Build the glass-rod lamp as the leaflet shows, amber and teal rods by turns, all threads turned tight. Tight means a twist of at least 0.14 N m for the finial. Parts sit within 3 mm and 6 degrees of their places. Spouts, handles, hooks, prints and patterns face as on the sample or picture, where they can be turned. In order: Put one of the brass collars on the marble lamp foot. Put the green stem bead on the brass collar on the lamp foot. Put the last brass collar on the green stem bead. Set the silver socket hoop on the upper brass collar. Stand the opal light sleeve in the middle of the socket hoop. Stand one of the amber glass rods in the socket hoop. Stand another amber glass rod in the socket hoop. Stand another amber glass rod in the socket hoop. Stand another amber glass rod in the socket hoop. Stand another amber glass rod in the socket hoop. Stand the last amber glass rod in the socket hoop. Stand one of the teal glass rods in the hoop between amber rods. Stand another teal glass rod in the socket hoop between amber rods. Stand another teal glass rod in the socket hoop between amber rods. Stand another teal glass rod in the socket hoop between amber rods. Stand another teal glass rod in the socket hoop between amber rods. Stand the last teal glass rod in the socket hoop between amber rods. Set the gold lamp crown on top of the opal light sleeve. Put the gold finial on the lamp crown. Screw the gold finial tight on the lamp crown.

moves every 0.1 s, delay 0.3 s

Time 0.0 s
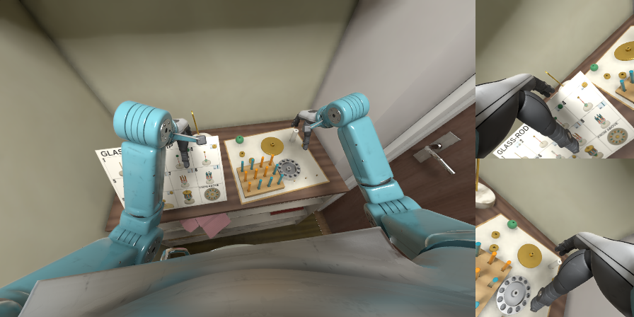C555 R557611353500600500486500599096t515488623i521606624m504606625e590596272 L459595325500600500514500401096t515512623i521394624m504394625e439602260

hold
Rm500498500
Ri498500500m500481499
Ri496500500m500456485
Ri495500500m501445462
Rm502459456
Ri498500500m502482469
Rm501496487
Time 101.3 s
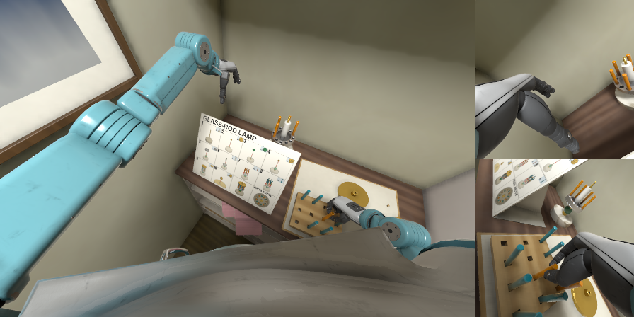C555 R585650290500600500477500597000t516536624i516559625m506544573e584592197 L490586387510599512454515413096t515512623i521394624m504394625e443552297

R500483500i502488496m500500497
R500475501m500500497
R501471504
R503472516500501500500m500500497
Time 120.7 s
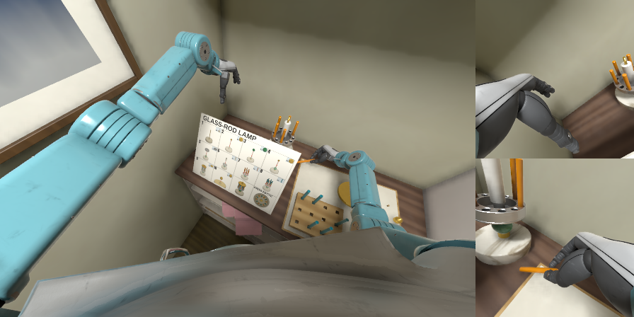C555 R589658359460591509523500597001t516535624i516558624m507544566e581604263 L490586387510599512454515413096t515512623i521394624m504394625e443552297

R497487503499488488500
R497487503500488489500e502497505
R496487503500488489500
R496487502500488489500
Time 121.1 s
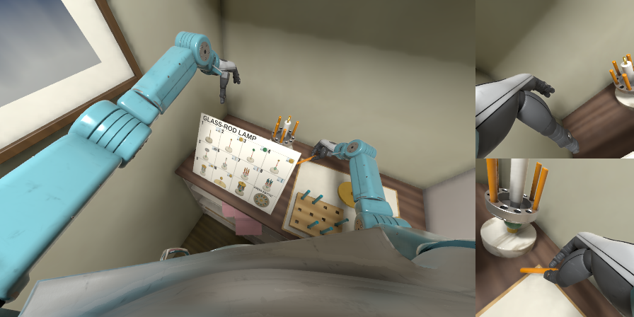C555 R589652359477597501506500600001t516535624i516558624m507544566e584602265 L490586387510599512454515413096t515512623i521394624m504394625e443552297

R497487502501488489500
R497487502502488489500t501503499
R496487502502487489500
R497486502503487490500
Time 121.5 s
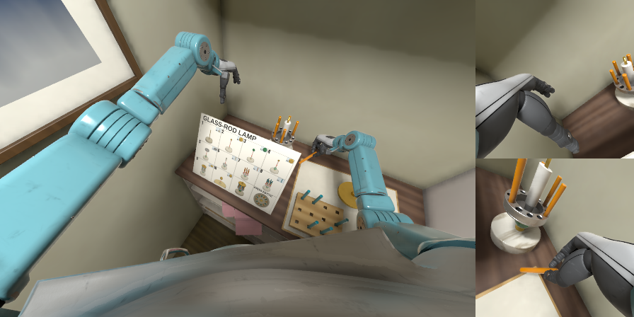C555 R588647360494600499488500599001t516535624i516558624m507544566e586601267 L490586387510599512454515413096t515512623i521394624m504394625e443552297

R497486501503487491500
R497486500503487491500
R497485501504487491500
R498484501505487491500
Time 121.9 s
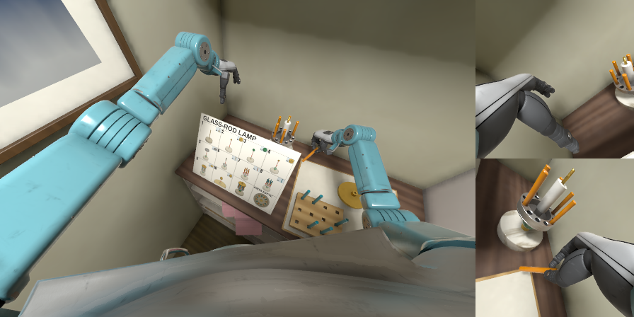C555 R587641361510599503469500595000t516536624i516558624m507544566e589599267 L490586387510599512454515413096t515512623i521394624m504394625e443552297

R498484500505486492500
R498484500505486492500
R499483500505486493500
R499483500504487494500
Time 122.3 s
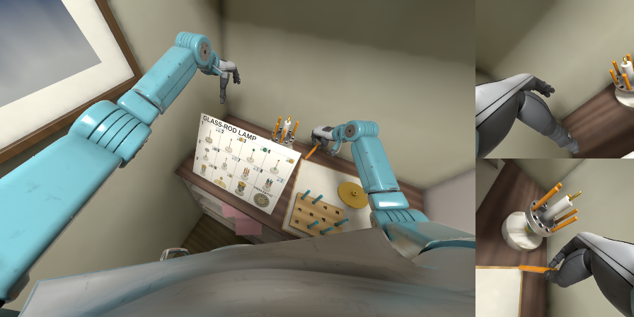C555 R587634362522597513451500587000t516536624i516558624m507544566e593597266 L490586387510599512454515413096t515512623i521394624m504394625e443552297

R499484499504488495500
R500487499503490497500
R501491500502493499500
R500494500501496500500
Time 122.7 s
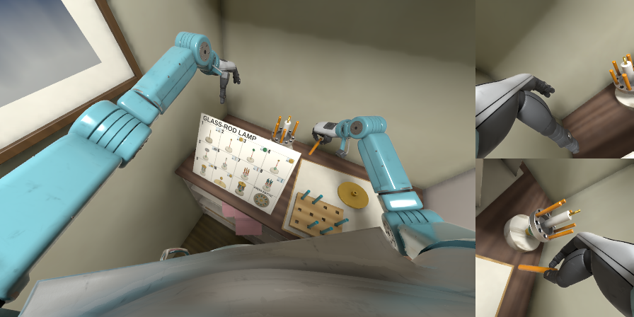C555 R586627362528593525434500575000t516536624i516558624m507544566e598595265 L490586387510599512454515413096t515512623i521394624m504394625e443552297

hold
hold
hold
R498493502500498499500
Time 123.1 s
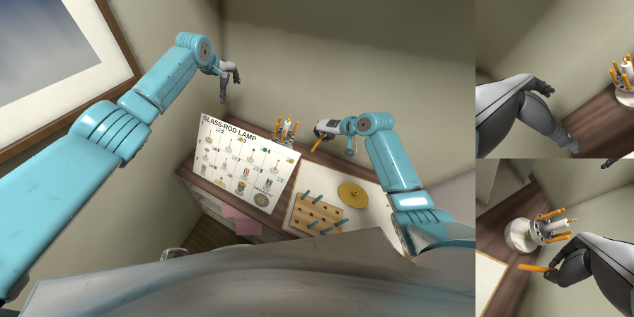C555 R586623362527591530427499569000t516536624i516558624m507544566e600593265 L490586387510599512454515413096t515512623i521394624m504394625e443552297

R495484504501494498500
R490476506502489498500
R485473508502486498500
R482473510502483498500
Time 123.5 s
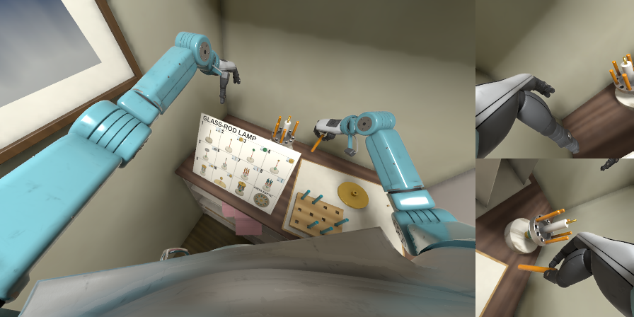C555 R585621363528591531426500567000t516536624i516558624m507544566e601592266 L490586387510599512454515413096t515512623i521394624m504394625e443552297

R479476510503482498500
R477482508503482498500e494494517
R476489507503482498500
R476498506504482498500
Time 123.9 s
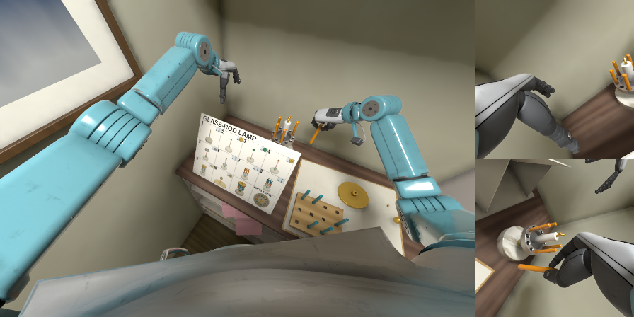C555 R579610367523589539413501549000t517536624i516558624m507544566e602587274 L490586387509599512454515413096t515512623i521394624m504394625e443552297

R476506505504482499500
R478515503503483499500
R481520502503484499500
R487520501503489500500
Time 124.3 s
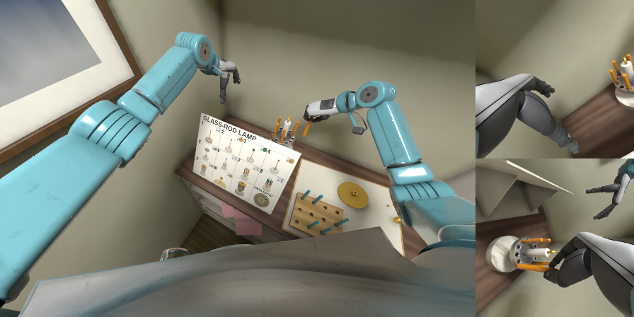C555 R568606370514586549403502523000t517536624i516558624m507544566e599586279 L490586387509599512454515413096t515512623i521394624m504394625e443552297

R493517500502494500500
R497510499
hold
hold
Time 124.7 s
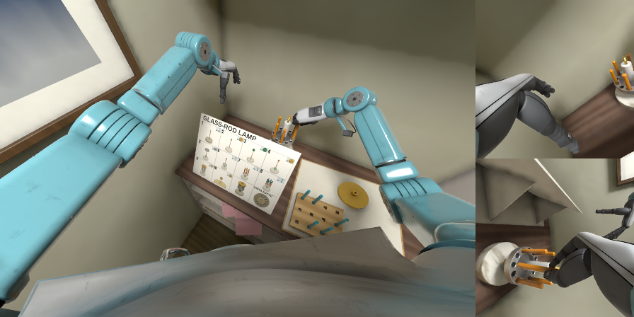C555 R560614371504584554400502504000t517536624i516558624m507544566e596588280 L490586387510599512454515413096t515512623i521394624m504394625e443552297

R500501500
R501503500501500500500
R501505499503500500500
R500505499
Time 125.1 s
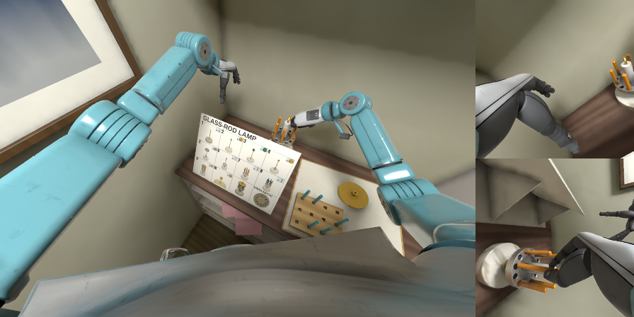C555 R560616371503584555400502503000t517536624i516558624m507544566e595588280 L490586387510599512454515413096t515512623i521394624m504394625e443552297

R500505500
R500506500
R500506500
R500506500
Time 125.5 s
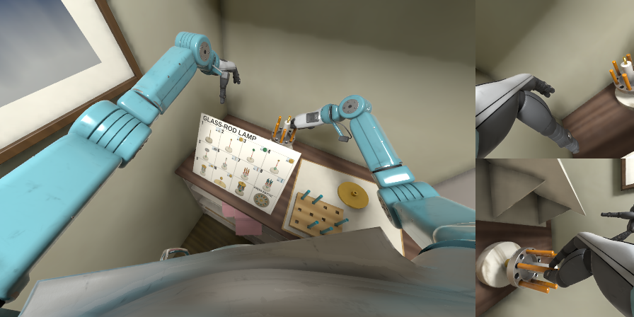C555 R560618371503582557400502503000t517536624i516558624m507544566e595589278 L490586387510599512454515413096t515512623i521394624m504394625e443552297

R500506500
R500506500
R500505500
R500505500
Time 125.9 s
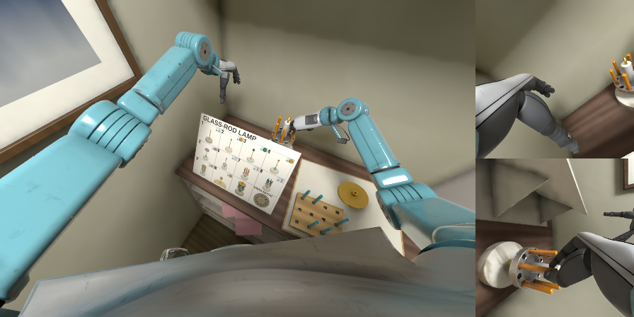C555 R560620371503582557400502503000t517536624i516558624m507544566e595590277 L490586387510599512454515413096t515512623i521394624m504394625e443552297

R500506500
R500504500
hold
R500500500
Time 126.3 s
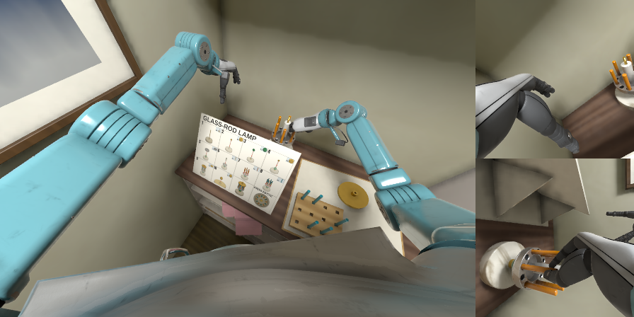C555 R560623371503582557400502503000t517536624i516558624m507544566e594590277 L490586387510599512454515413096t515512623i521394624m504394625e443552297

hold
Rt499503499
R500500500501501500500t500501500i500499500
R500500500501502501500t500499500i500501500
hold
Rt500498500i500502500
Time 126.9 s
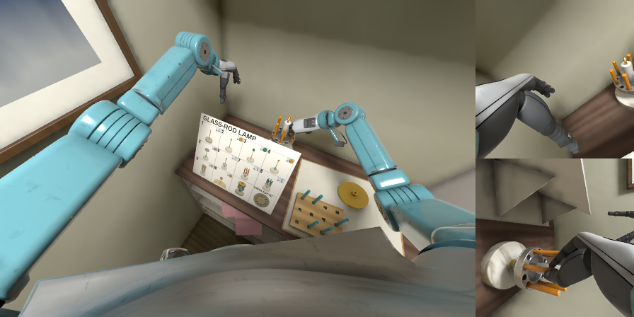C555 R560624371504582557400502503000t516536624i516558625m507544566e594591277 L490586387510599512454515413096t515512623i521394624m504394625e443552297

Rt500498500
Rt500498500
Rt500497500i500502500m500500502
Rt499498500i499502500m500501504
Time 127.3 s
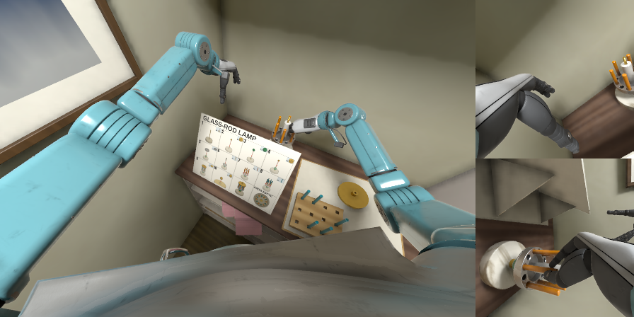C555 R560624371504582558400501505003t516534624i516559625m507544567e594591276 L490586387510599512454515413096t515512623i521394624m504394625e443552297

hold
R500495500t499498500i499503500m500500502
R500486500m500500502
R502484498499501500500
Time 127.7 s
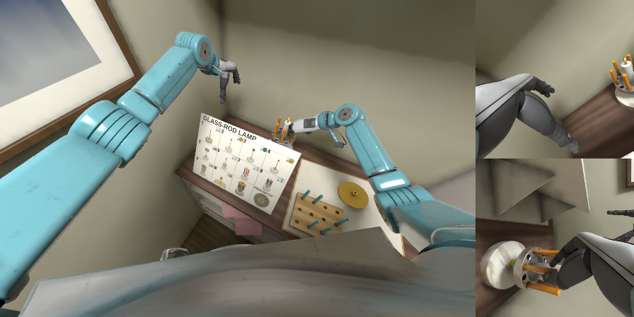C555 R560624371504582558400501504007t516531624i516562625m507545569e594591276 L490586387510599512454515413096t515512623i521394624m504394625e443552297

R505488493497502500500t500500501i500502500m500499504
R511494482494504501500t500502500i500501500
R517500470490506502500t501506499i501496500m500499500
R522505461486508502500t500501499i500501500m499500500
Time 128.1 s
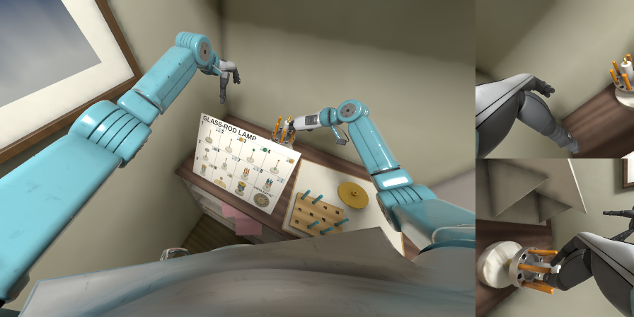C555 R561619370504582557400502505010t515530624i515564625m507545572e596589276 L490586387510599512454515413096t515512623i521394624m504394625e443552297

R523508456484509502500t500504499i500498500m500500499e518500471
R520511454484509503500t499497501i499501501m500500501
R517515453485510504500
R511518453485510504500
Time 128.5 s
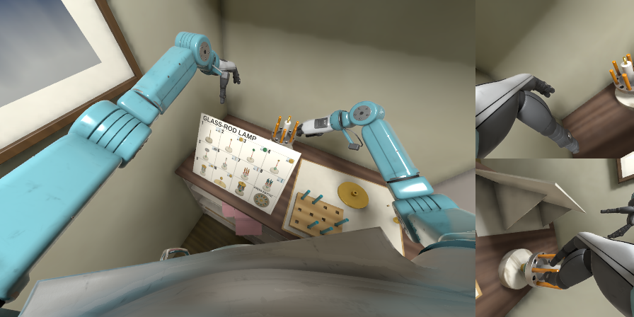C555 R569619356507591542401501515006t516533624i516564625m506544573e604589266 L490586387510599512454515413096t515512623i521394624m504394625e443552297

R504521453485509504500t500499500
R497523454485509505500
R490524456486508505500
R489523466490506504500e493509475
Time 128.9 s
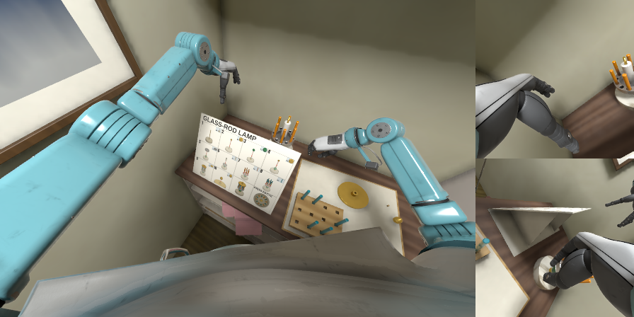C555 R574627335506598520404500529008t515531625i515564626m507543574e609590251 L490586387510599512454515413096t515512623i521394624m504394625e443552297

R491521478494504503500
R495514489497502502500
hold
hold
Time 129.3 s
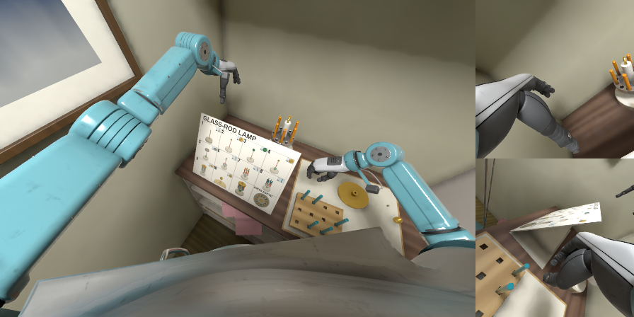C555 R571636317501600502408500539008t515531624i515564626m507543574e608593240 L490586387510599512454515413096t515512623i521394624m504394625e443552297

R500500500
hold
R500501500
R499506497
R498513495
R497519493
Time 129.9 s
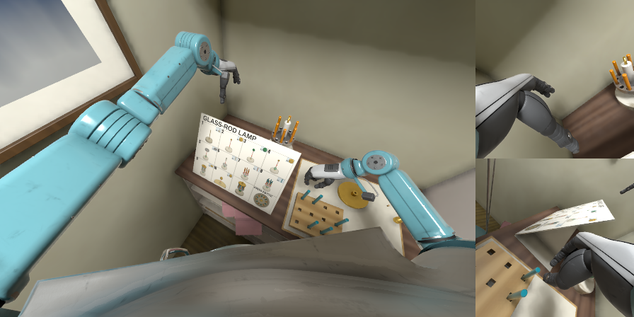C555 R570639315500600500409500540008t515531624i515564626m507543574e607593239 L490586387510599512454515413096t515512623i521394624m504394625e443552297

R497521493
R498518495
R499513498499501499500t500503500i501495500
R500507500500502499500t500505500i501493500
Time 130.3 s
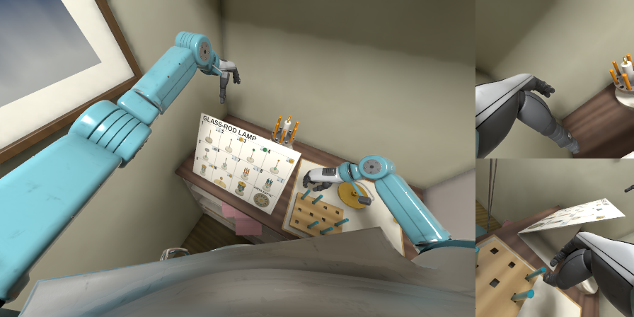C555 R569645313500600500409499540008t515531624i515564626m507543574e605595236 L490586387510599512454515413096t515512623i521394624m504394625e443552297

R500502500500503500500t500505500i501493500
R500500500500503500500t500505500i501493500
R500499500500503500500t500503499i500495498
R500500500t501509497i502490496m500500498
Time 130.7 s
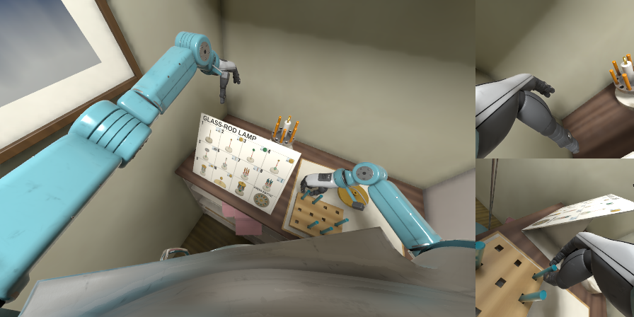C555 R569650312500600500409500542003t515534624i516559626m507543574e604596235 L490586387510599512454515413096t515512623i521394624m504394625e443552297

Rt502515494i503485493m500500497
Rt502516494i503485494m500500497
Rt502516494i502484494m500500497
R500497500t502516495m500500497
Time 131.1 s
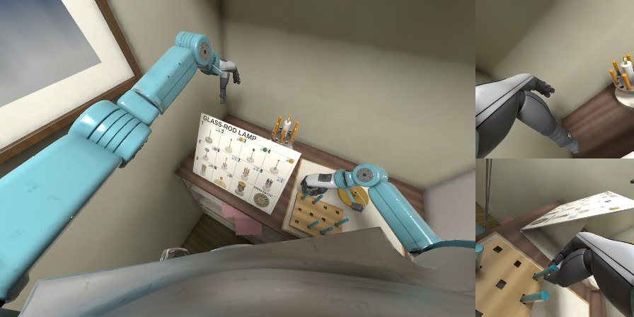C555 R569650312500600500411500545001t515534624i516557626m507544573e604596235 L490586387510599512454515413096t515512623i521394624m504394625e443552297

R500490500m500500497
R500480500m500500497
R500465501500501500500
R501454503500502500500m500500497e511491504
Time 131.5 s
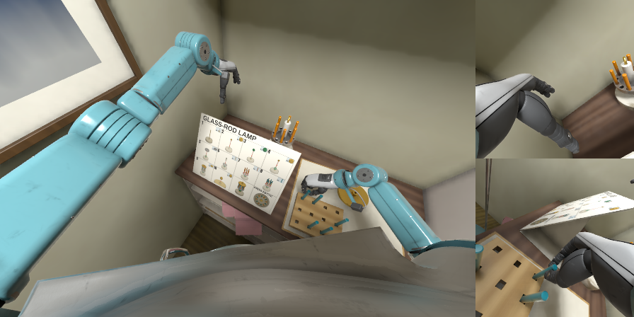C555 R569649312500600500411500545000t515535624i516556626m507544569e604595235 L490586387510599512454515413096t515512623i521394624m504394625e443552297

R503449509500506500500e510492510
R504449516500510501500m500500497e509493517
R504453526500514501500e506494525
R503459535500517501500
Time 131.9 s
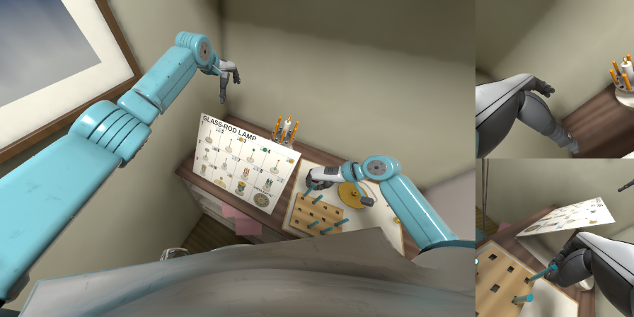C555 R569633313500600500412500547000t515535624i516556626m507544566e608592237 L490586387510599512454515413096t515512623i521394624m504394625e443552297

R502465542500517501500m500501498
R500470545500516501500
R497474549501514500500
R495478550501512500500e487494548
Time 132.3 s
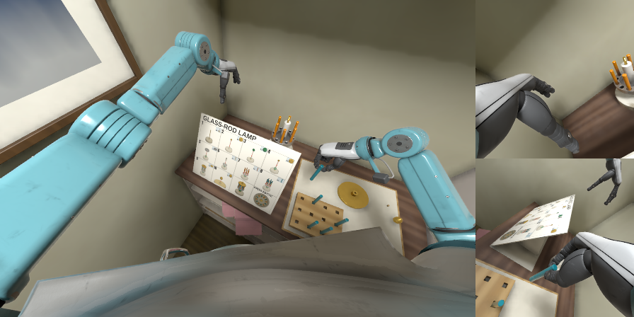C555 R570613326499600500424499565000t515535624i516556626m507544564e610589250 L490586387510599512454515413096t515512623i521394624m504394625e443552297

R492480551501509500500e482493548
R490482551501507500500e479490547
R488483552501505500500
R487486552501504500500
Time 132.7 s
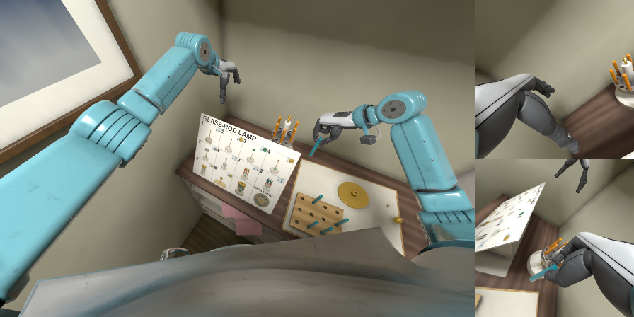C555 R569602347499600501439499579000t515535624i516556626m507545562e605585271 L490586387509599512454515413096t515512623i521394624m504394625e443552297

R486488553501503500500
R485490553501502500500
R483493553
R483497551501501500500
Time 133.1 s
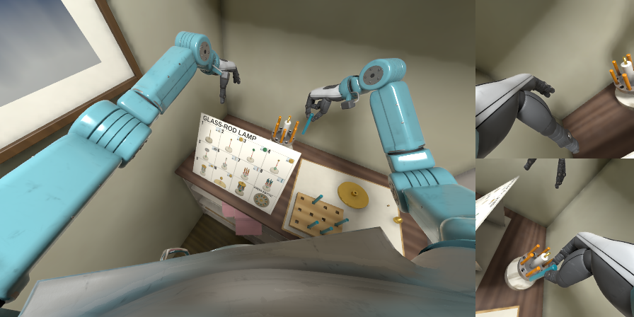C555 R564595369499600501445499584000t515535624i516556626m507545562e594578291 L490586387509599512454515413096t515512623i521394624m504394625e443552297

R483504545
R484512535
R487523520
R491532506
